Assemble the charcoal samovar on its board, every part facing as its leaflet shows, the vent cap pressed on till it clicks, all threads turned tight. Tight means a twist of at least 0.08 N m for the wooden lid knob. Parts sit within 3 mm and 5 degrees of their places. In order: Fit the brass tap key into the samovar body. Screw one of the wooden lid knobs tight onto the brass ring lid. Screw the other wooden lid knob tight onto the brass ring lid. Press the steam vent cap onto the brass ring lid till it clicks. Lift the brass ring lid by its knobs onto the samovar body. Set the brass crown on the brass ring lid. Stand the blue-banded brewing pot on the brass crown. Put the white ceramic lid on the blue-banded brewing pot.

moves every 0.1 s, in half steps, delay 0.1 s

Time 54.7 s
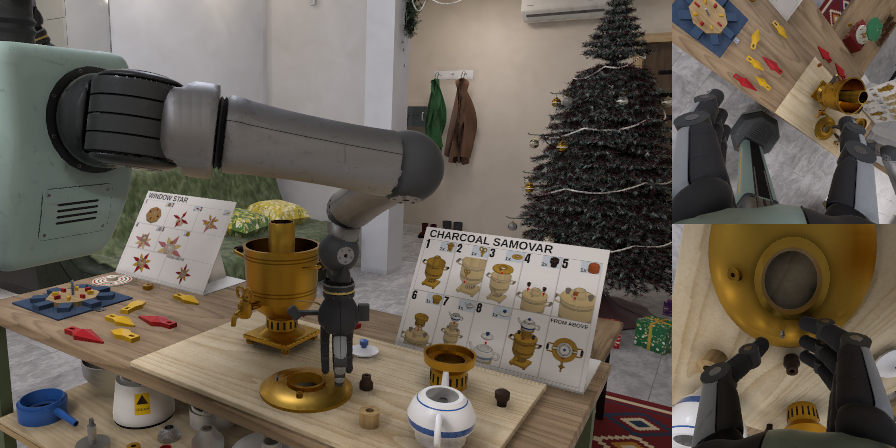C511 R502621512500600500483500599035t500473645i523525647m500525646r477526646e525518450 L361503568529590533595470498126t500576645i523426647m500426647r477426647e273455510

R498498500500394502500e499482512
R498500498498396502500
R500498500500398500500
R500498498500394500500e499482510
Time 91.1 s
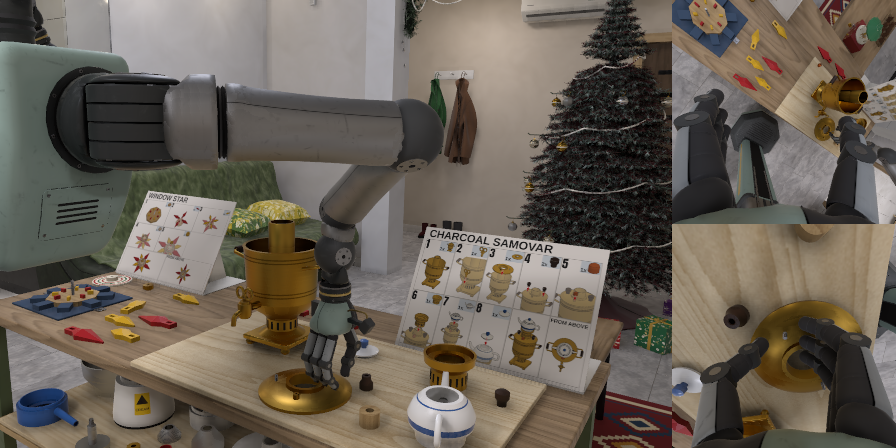C511 R500621510500600500431500427035t500473645i523525647m500526647r477526647e525508454 L361503568529590533595470498126t500576645i523426647m500426647r477426647e273455510

R492500479t500501500i500498500m500498500r500498500
R493498483t500505500i500495500m500495500r500495500
Ri500495500r500495500
Rt500505500i500495500m500495500r500495500
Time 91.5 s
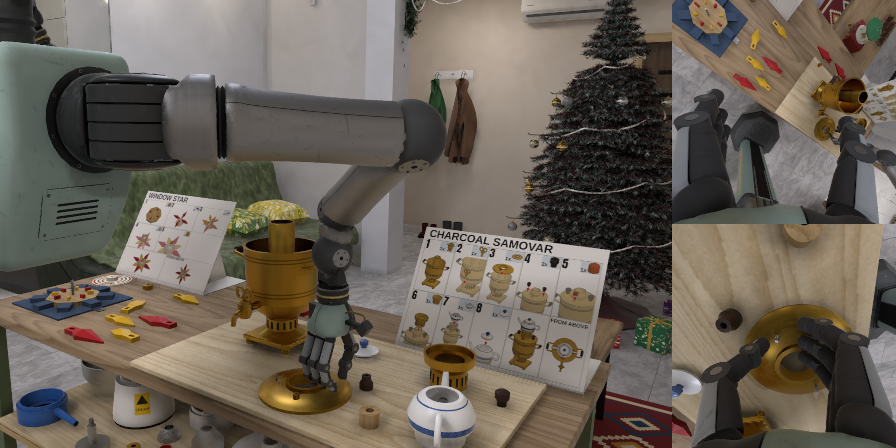C511 R499621507500600500431500427030t500475645i523523647m500523647r477523647e525508452 L361503567529590533595470498126t500576645i523426647m500426647r477426647e273455510

R500498500t500505500i500495500m500495500r500495500
R500498500t500505500i500495500m500495500r500495500
R502498500t500505500i500495500m500495500r500495500
Rt500505500i500495500m500495500r500495500
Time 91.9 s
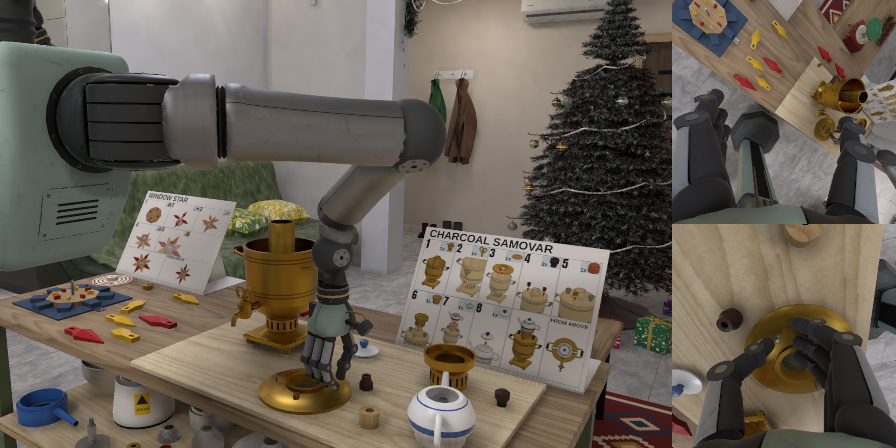C511 R500621508500600500431500427019t500480645i523517647m500517647r477517647e525508452 L361503568529590533595470498126t500576645i523426647m500426647r477426647e273455510

R500500500t500504500i500495500m500495500r500495500
R500500500t500504500i500494500m500495500r500495500
R502500500t500504500i500494500m500495500r500495500
R502500500t500504500i500494500m500495500r500495500
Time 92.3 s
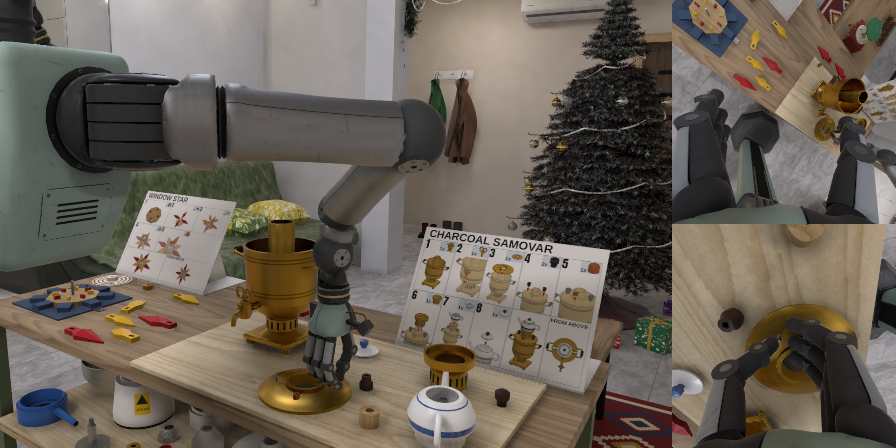C511 R500621508500600500431500427008t500486645i523510647m500511647r477511647e525508452 L361503568529590533595470498126t500576645i523426647m500426647r477426647e273455510

R500502500t500504500i500494500m500495500r500495500
Rt500504500m500495500r500495500
R500500498500502500500t500504500m500496500r500496500
R502500498500516500500t500505501
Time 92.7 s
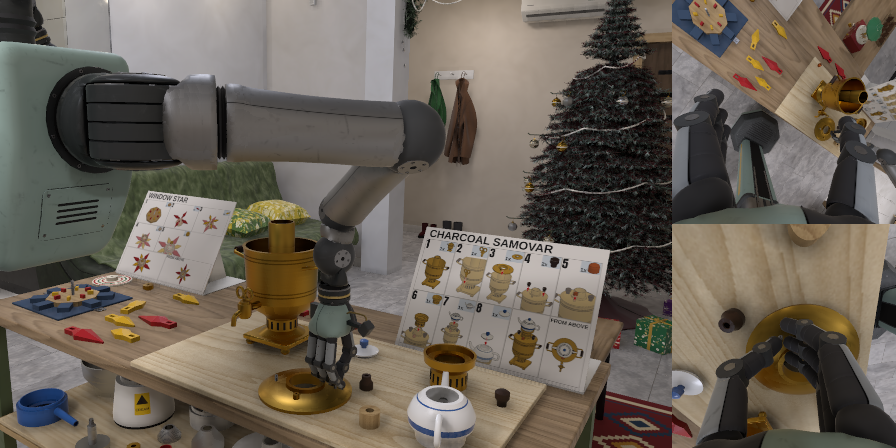C511 R500622508500600500431500428000t500489645i523505647m500506647r477506647e525508452 L361503568529590533595470498126t500576645i523426647m500426647r477426647e273455510

R502502498502530500500t500503500m500499500
R502500498502540500500t500503499i500498499m500496499r500498499
R500500496500546500500t500511494i500494497m500492496r500494497
R500500496500548500500t500514492i500493496m500490495r500492496
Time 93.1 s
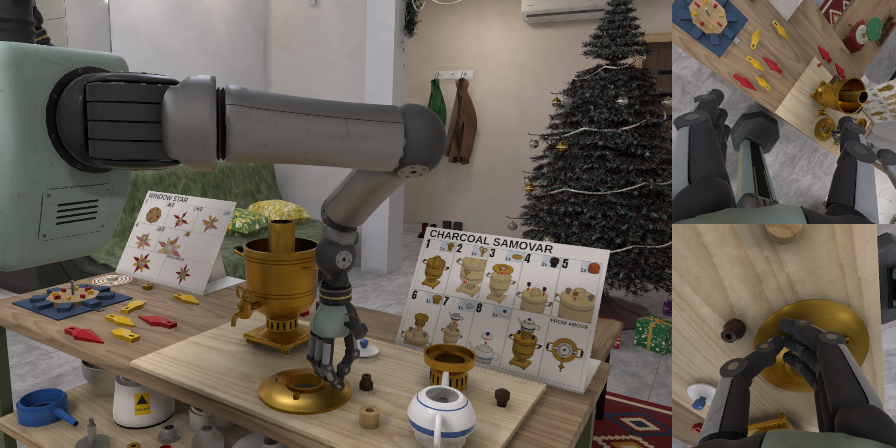C511 R501622508500600500413500450000t500492645i523502646m500506647r477503646e525510451 L361503568529590533595470498126t500576645i523426647m500426647r477426647e273455510

R500500496500550500500t500509496i500497499m500493497r500497499
R502498496500548498500t500501500i500503502m500496499r500503502
R502498496502548498500t500499500i500504502m500496499r500504502e500502498
R500498496502548500500
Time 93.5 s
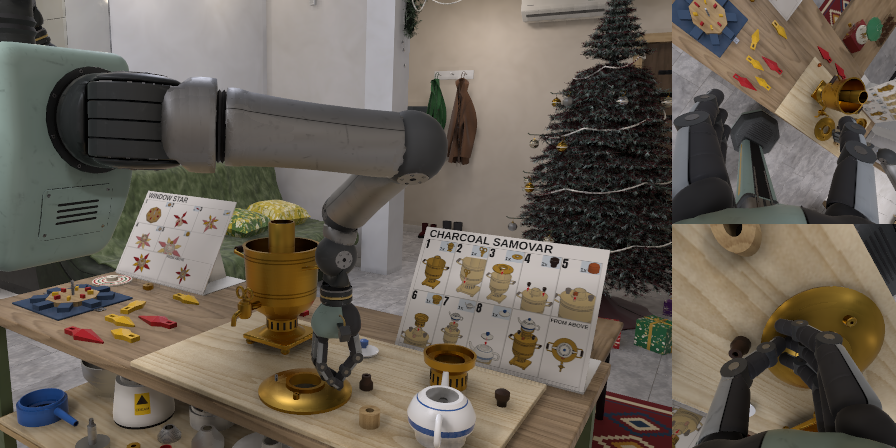C511 R501622508500600500401500485000t500493644i523501646m500507648r477501646e525512450 L361503568529590533595470498126t500576645i523426647m500426647r477426647e273455510

R500498496500544500500
R500496496500528500500
R500492498500512500500
R500492498500512500500t500502499
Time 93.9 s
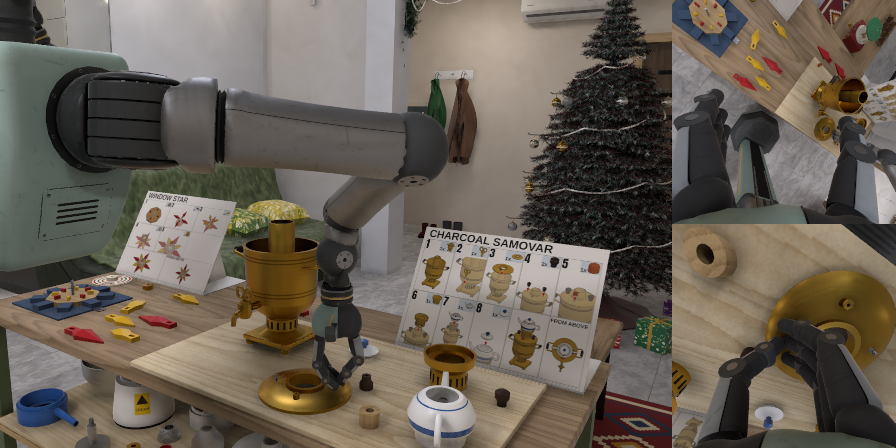C511 R501622507500600500400500506000t500492644i523502646m500506648r477502646e526512449 L361503568529590533595470498126t500576645i523426647m500426647r477426647e273455510

R498496498500522500500
R498498498500526500500
R500498498502526500500
R500498496502516500500
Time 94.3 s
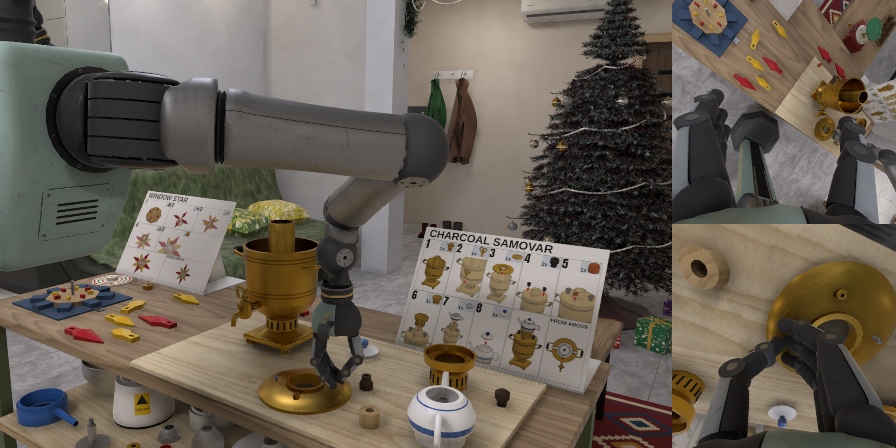C511 R501621507500600500403500525000t500492644i523502646m500506648r477502646e526513448 L361503568529590533595470498126t500576645i523426647m500426647r477426647e273455510

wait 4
Rt500503499m500496498
hold
hold
Rt500501500i500502500m500498499r500502500
R498500500500502500500t500492500i500511501m500507500r500511501
Rt500484500i500520501m500510499r500520501
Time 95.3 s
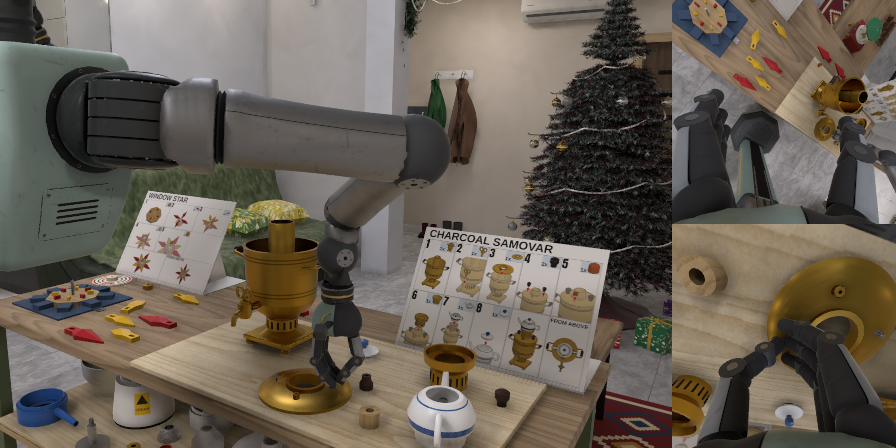C511 R501621507500600500404500527000t500492645i523503646m500507647r477503646e526513447 L361503568529590533595470498126t500576645i523426647m500426647r477426647e273455510

R500498498t500482500i500520500m500516499r500520500
Ri500514500m500515500r500515500
hold
hold
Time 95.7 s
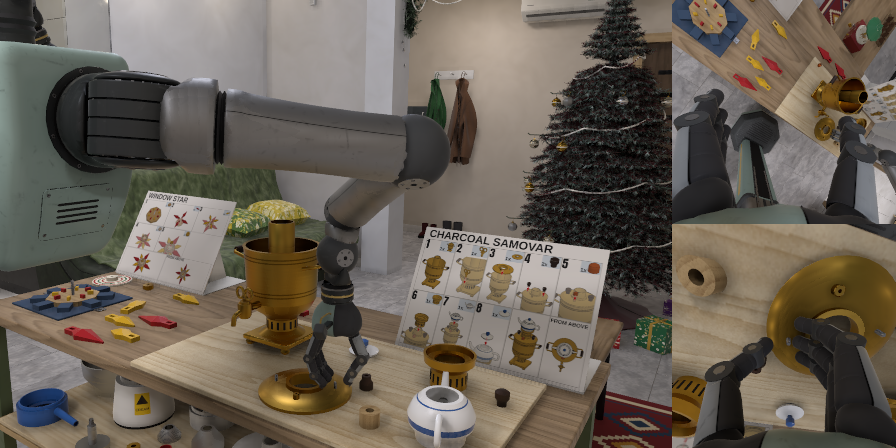C511 R501621507500600500404499527029t500475645i523523646m500522647r477524646e526513447 L361503568529590533595470498126t500576645i523426647m500426647r477426647e273455510

R498500498500498498500
Ri500501500
R500498498500500500500
R500498498
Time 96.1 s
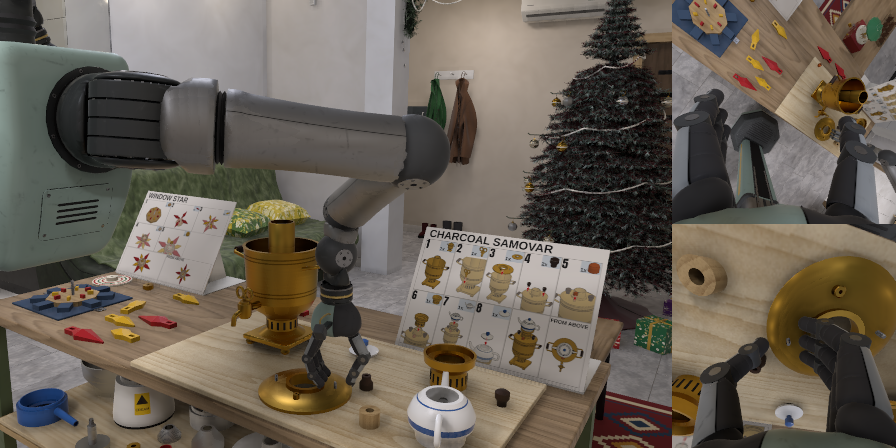C511 R501621507500600500404500527035t500473645i523525647m500525647r477526647e526513447 L361503568529590533595470498126t500576645i523426647m500426647r477426647e273455510

hold
hold
R498498500
R498490500
R500480498
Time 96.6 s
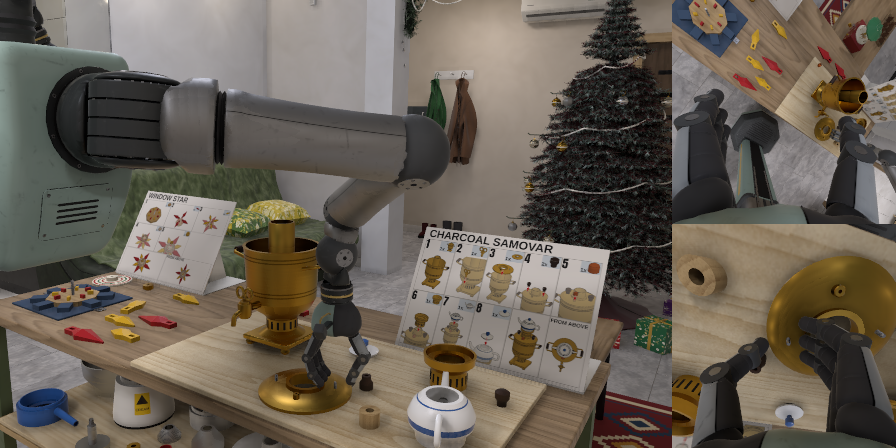C511 R501620507500600500404500527035t500473645i523525647m500525647r477526647e526513447 L361503568529590533595470498126t500576645i523426647m500426647r477426647e273455510

R500474498500492500500
R500470500500482500500
R498478504500456500500e499478510
R496490506498430500500
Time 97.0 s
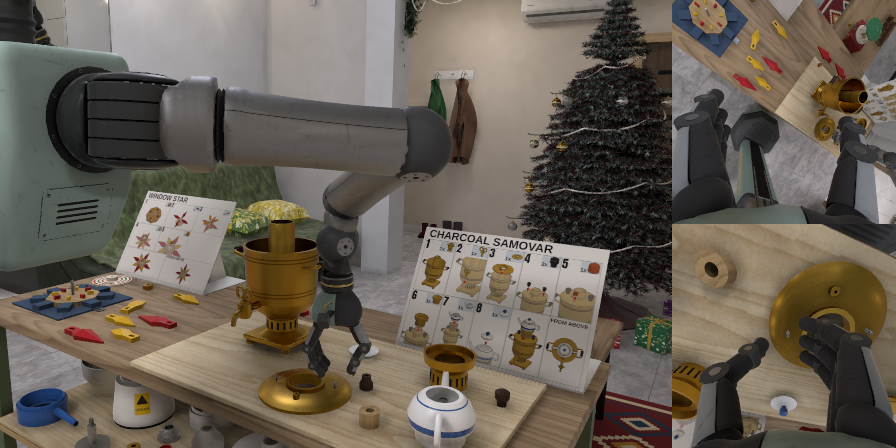C511 R501615507500600501401500517035t500473645i523525647m500525647r477526647e526511447 L361503567529590533595470498126t500576645i523426647m500426647r477426647e273455510

R497496508498416500500
R500498506498412502500
R498500506500412502500
R498504506500422500500e497490518
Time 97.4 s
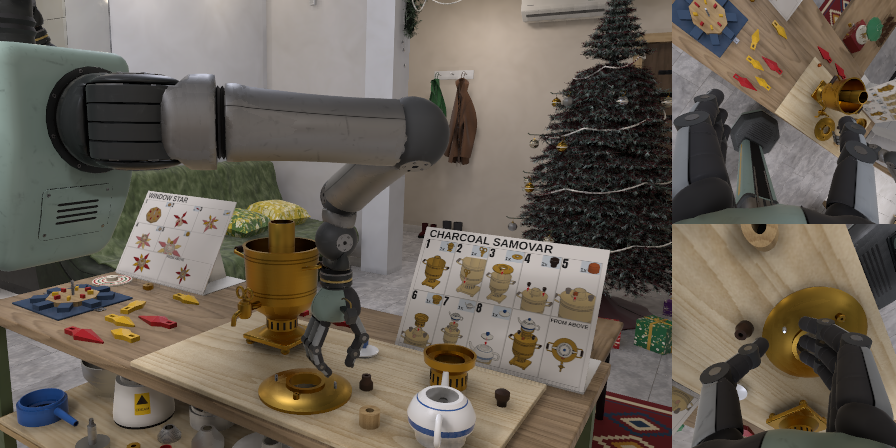C511 R501615509500600500414500449035t500473645i523525647m500525647r477526647e526507450 L361503568529590533595470498126t500576645i523426647m500426647r477426647e273455510

R498516502500446500500
R498524500500472500500
R500526498500490500500
R500522498
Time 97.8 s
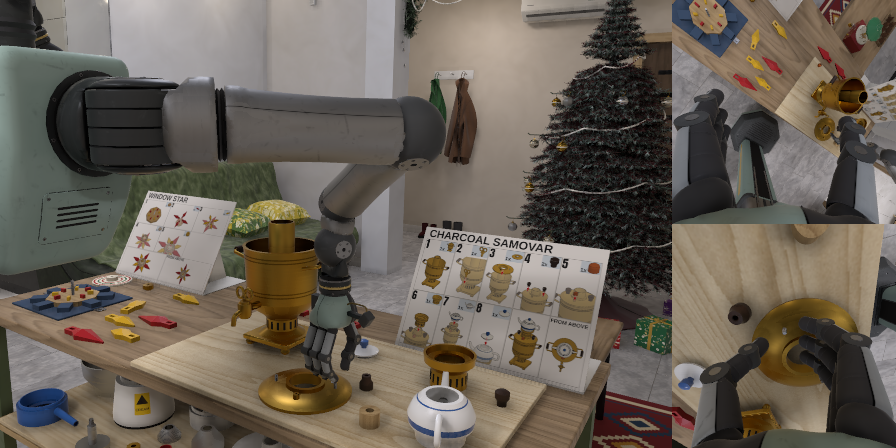C511 R500620510500600500431500427035t500473645i523525647m500525647r477526647e525508453 L360503568529590533595470498126t500576645i523426647m500426647r477426647e274456509

R500510498
R500502498
R498500498500500500500
hold
R500498498
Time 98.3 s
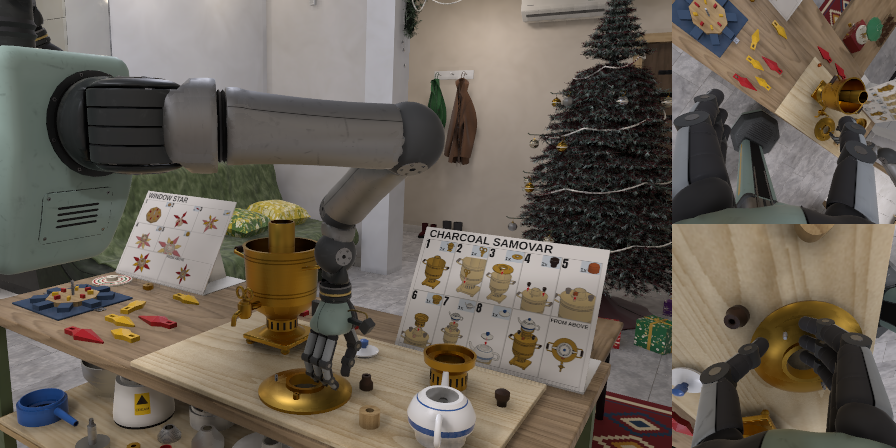C511 R500621510500600500431500427035t500473645i523525647m500525647r477526647e525509453 L361503568529590533595470498126t500576645i523426647m500426647r477426647e274456509

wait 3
R498498496t500503500i500497500m500496500r500497500
R497498494t500504500i500495500m500495500r500495500
Rt500504500i500495500m500495500r500495500
Rt500504500i500495500m500495500r500495500
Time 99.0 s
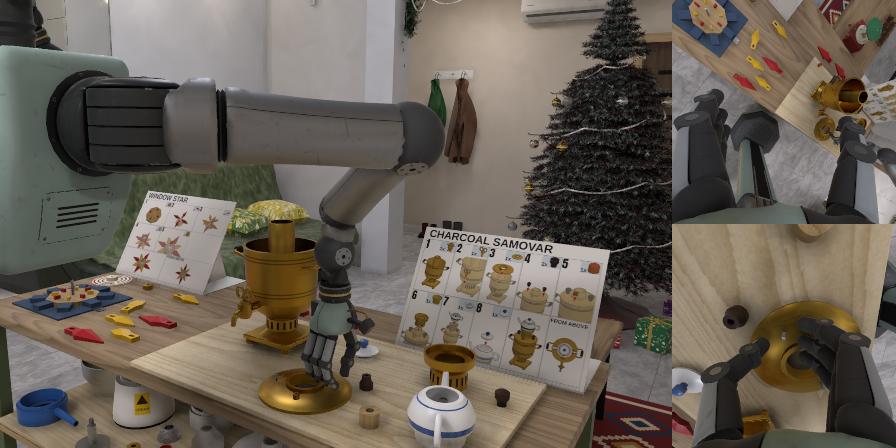C511 R500621509500600500431500428029t500475645i523522647m500522647r477523647e525509452 L361503568529590533595470498126t500576645i523426647m500426647r477426647e274456510

R500498498t500504500i500495500m500495500r500495500
Rt500504500i500495500m500495500r500495500
R502498500t500504500i500495500m500494500r500495500
Rt500504500i500495500m500494500r500495500
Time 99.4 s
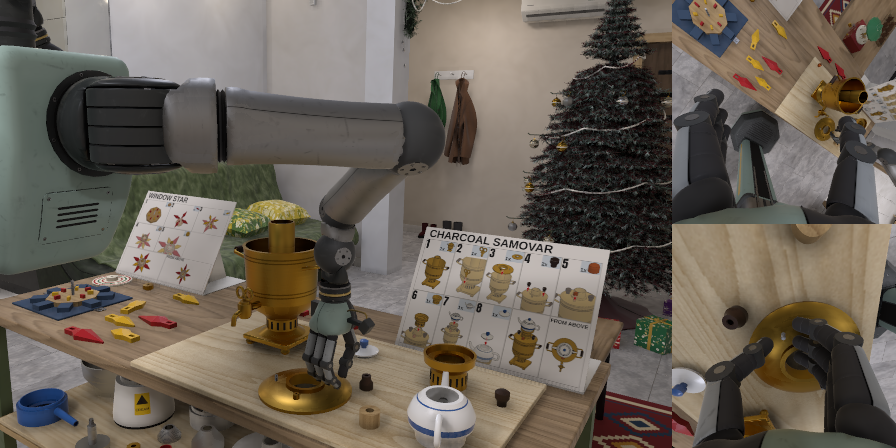C511 R500621509500600500431500428019t500479645i523517647m500516647r477517647e525509452 L361503568529590533595470498126t500576645i523426647m500426647r477426647e274456510

R500500500t500504501i500495500m500494500r500495500
R500502500t500504501i500495500m500494500r500495500
Rt500504500i500495500m500494500r500495500
R502500500t500506500i500495500m500494500r500495500
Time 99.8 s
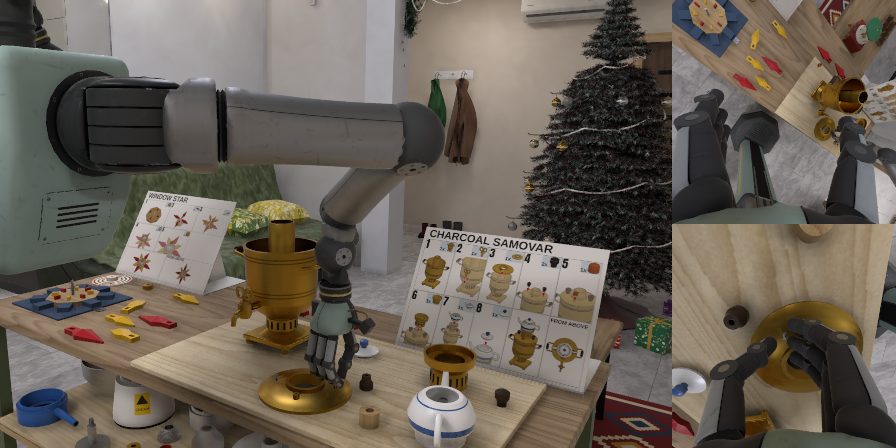C511 R501621510500600500431500427009t500483645i523512647m500510647r477512647e525509453 L361503568529590533595470498126t500576645i523426647m500426647r477426647e274456510

R502500500t500506500i500495500r500495500
R500502500500502500500t500505500i500495500r500495500
R502502498500516500500t500505500
R502502498502530500500i500499500r500499500
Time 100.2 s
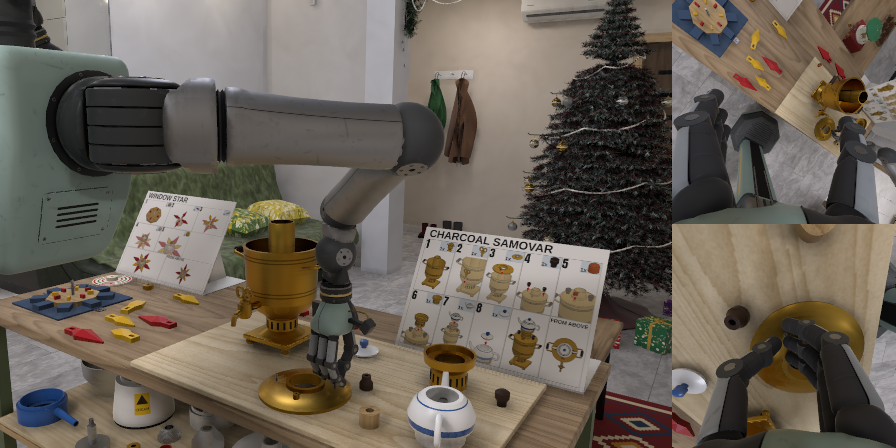C511 R501622510500600500430500429000t500489645i523506647m500506647r477506647e525509453 L360503567529590533595470498126t500576645i523426647m500426647r477426647e274456510

R504504498502540500500t500508497i500496498m500494498r500496498
R504504498500548498500t500517491i500491496m500489495r500491496
R504504498500550498500t500519489i500489495m500487494r500489495
R502504496502550498500t500511494i500495498m500489496r500495498
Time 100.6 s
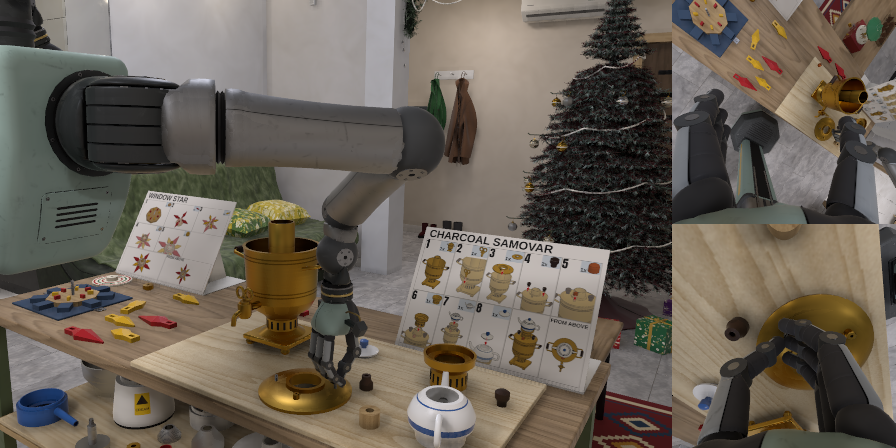C511 R501622510500600500411500454000t500495644i523500644m500507647r477500644e525512452 L360503567529590533595470498126t500576645i523426647m500426647r477426647e274456510

R502504496502548500500t500503499i500503502m500493498r500503502
R502504496500548500500t500497501i500507503m500495499r500507503e500504498
R502504496500550500500t500498500m500496499
R502502496500548498500i500503501r500503501
